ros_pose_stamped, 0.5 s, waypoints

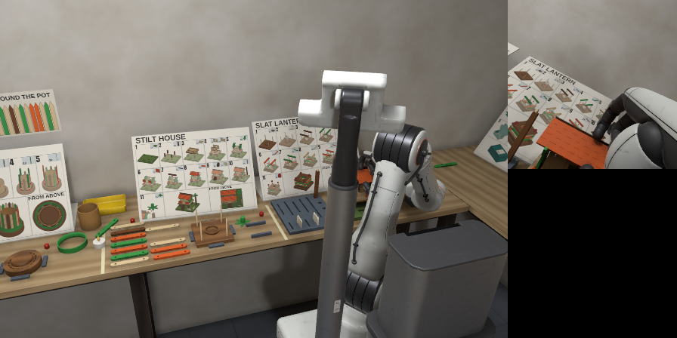R 555 -263 123, 73 18 -66, 68 -1 74, 26, tips 24 33 156, 24 96 157, 9 64 89, -14 61 79, -31 59 72. Base. Camera -648 489 871, 85 -25 -46, -28 -96 -1
pose: {position: {x: 0.5546, y: -0.2627, z: 0.1232}, orientation: {x: 0.622, y: 0.667, z: 0.344, w: 0.223}}
gripper: {position: 0.0262}
thumb: {thumb_x: 0.0236, thumb_y: 0.0327, thumb_z: 0.1556}
index: {index_x: 0.0241, index_y: 0.0964, index_z: 0.1569}
middle: {middle_x: 0.0092, middle_y: 0.0639, middle_z: 0.0891}
ring: {ring_x: -0.0144, ring_y: 0.0611, ring_z: 0.0793}
little: {little_x: -0.0313, little_y: 0.0593, little_z: 0.0725}
base: {forward: 0.0000, left: 0.0000, turn_left: 0.000}

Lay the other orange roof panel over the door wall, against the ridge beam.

pose: {position: {x: 0.5548, y: -0.2625, z: 0.1225}, orientation: {x: 0.622, y: 0.667, z: 0.344, w: 0.223}}
gripper: {position: 0.0269}
thumb: {thumb_x: 0.0237, thumb_y: 0.0316, thumb_z: 0.1557}
index: {index_x: 0.0241, index_y: 0.0974, index_z: 0.1569}
ring: {ring_x: -0.0146, ring_y: 0.0615, ring_z: 0.0789}
little: {little_x: -0.0307, little_y: 0.0592, little_z: 0.0725}
base: {forward: 0.0000, left: -0.0002, turn_left: 0.000}
